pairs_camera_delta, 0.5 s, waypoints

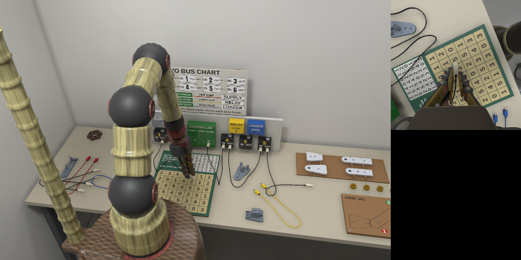R -31 190 1635, 20 82 54, -55 55 -63, 12. Base. Camera 1264, -5 -77 -63

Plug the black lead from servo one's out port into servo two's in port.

position x=-26 y=-39 z=+48 rotation rx=-1.7 ry=-27.3 rz=-21.9 grip=-12
